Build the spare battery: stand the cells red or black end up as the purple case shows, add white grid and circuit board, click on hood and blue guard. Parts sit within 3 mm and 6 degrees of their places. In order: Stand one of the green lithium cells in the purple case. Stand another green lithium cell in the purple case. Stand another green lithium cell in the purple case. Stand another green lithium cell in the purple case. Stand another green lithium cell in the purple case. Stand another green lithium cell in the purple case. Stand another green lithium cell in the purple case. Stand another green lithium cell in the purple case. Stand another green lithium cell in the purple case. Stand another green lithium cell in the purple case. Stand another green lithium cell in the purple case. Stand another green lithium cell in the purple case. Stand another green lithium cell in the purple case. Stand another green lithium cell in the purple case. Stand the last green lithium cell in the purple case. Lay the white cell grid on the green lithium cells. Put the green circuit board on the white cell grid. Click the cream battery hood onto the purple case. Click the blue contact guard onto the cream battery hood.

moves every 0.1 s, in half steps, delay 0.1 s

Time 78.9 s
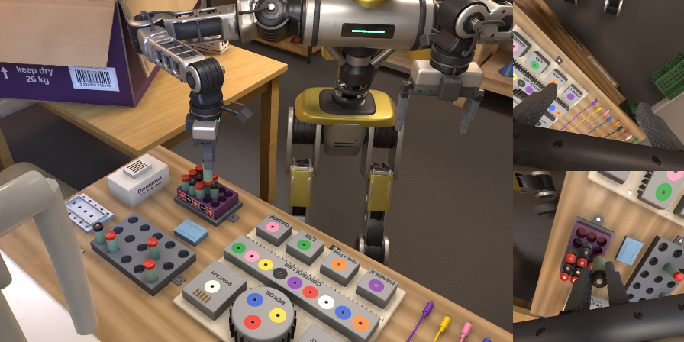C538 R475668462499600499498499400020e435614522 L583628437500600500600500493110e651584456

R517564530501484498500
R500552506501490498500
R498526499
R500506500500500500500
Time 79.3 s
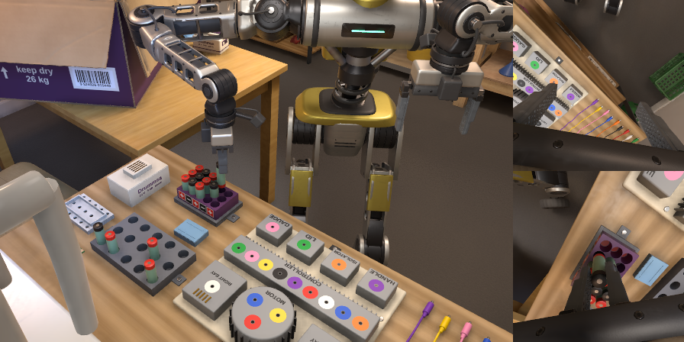C538 R480679470500600500511500401020e434613525 L583628437500600500600500493110e651584456

hold
hold
R498506499
R497514501
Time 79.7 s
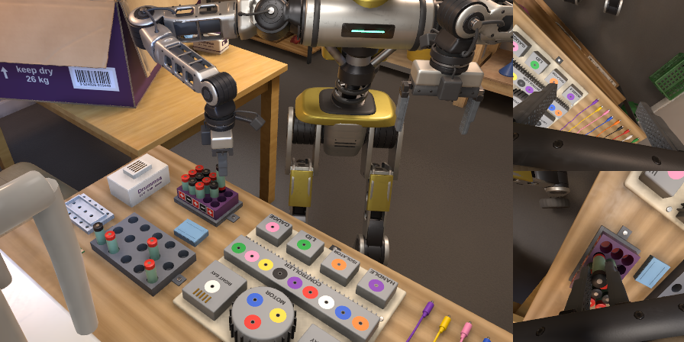C538 R480680470500600500511500401020e434613525 L583628437500600500600500493110e651584456

R497528501
R499538502
R500540500
R500534500
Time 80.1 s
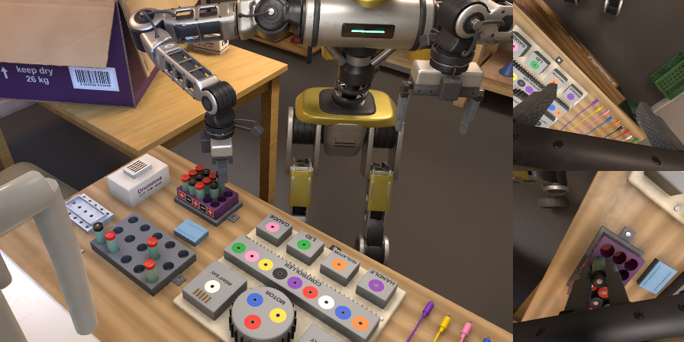C538 R479686471500600500511500401020e434615525 L583628437500600500600500493110e651584456

R500520500
R500506500498500499500
hold
hold
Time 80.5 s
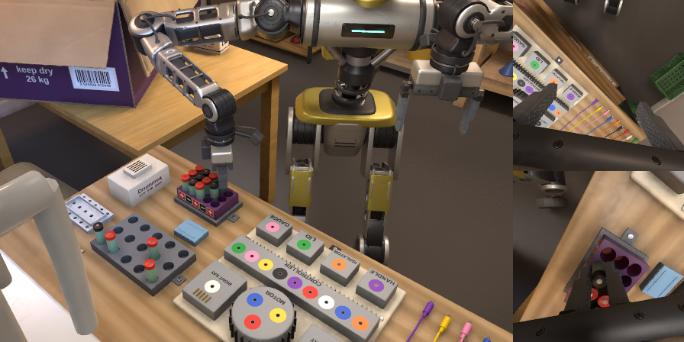C538 R479690471500600499511499401020e435616524 L583628437500600500600500493110e651584456

R500500500500500500510
R500500500500500500508
hold
hold
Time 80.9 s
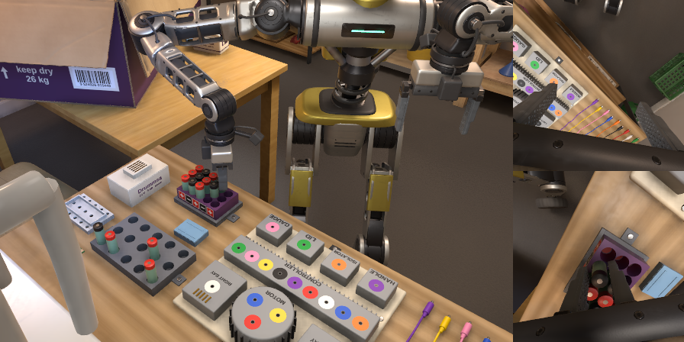C538 R479690471500600499511499401028e435616524 L583628437500600500600500493110e651584456

R498494499
R496468499500504500500
R489442494500508500506
R464442476500516500500
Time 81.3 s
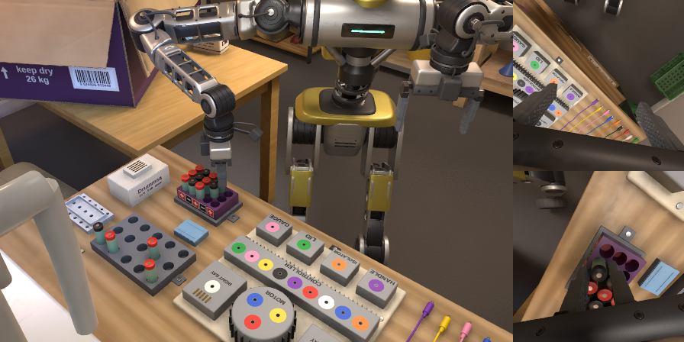C538 R479686470500600499509499400029e434615525 L583628437500600500600500493110e651584456

R434458458500524500500
R415480447503528499500
R410494445502528501500
R410502443500528500500
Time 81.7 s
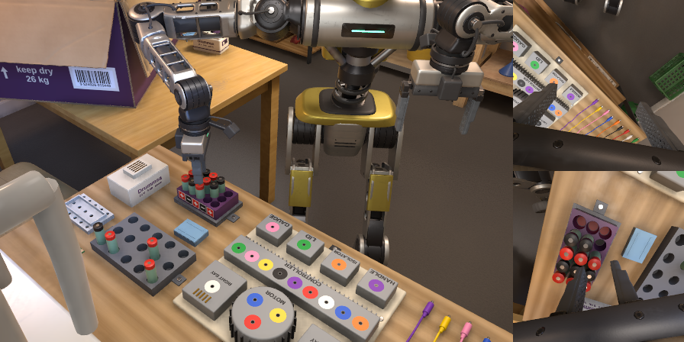C538 R465678461501600500491500400034e434611526 L583628437500600500600500493110e651584456

R410502443500528500500
R410502443499528502500
R410502443499528502500
R410502445499528502500
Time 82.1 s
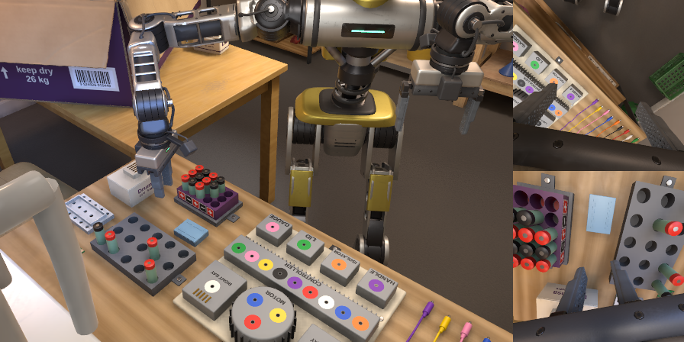C538 R446678449501600500471500404034e435616521 L583628437500600500600500493110e651584456

R410502443499528502500
R410502443499528502500
R412508444499528502500
R419526448499528502500
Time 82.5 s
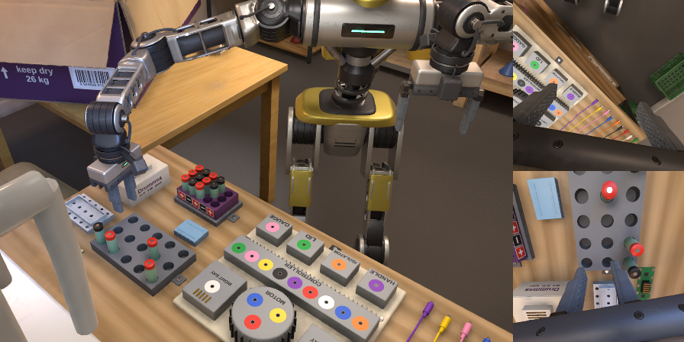C538 R426679438501600500451501413034e438623510 L583628437500600500600500493110e651584456

R432548458501526503500
R460558475500518504500
R485556490499510504500
R496536499
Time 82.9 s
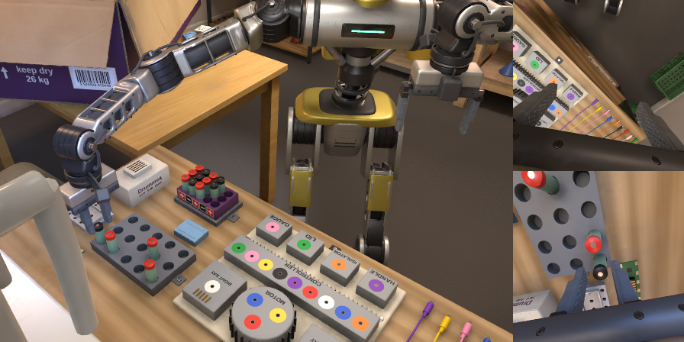C538 R415688430501600500438501422034e444628496 L583628437500600500600500493110e651584456

hold
hold
hold
R500500500502500501481
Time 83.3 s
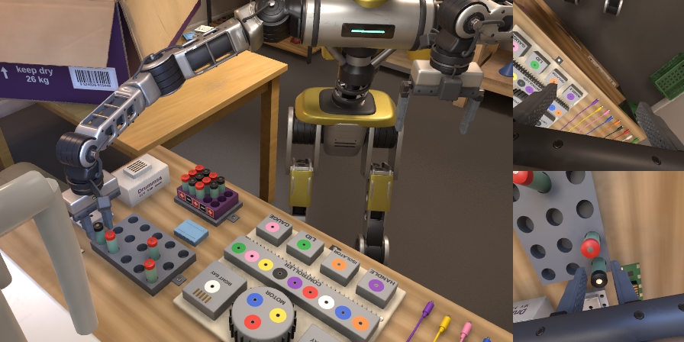C538 R415691430500600500437500422034e445630496 L583628437500600500600500493110e651584456

hold
R500500500500500500500
hold
R500494500500500500494
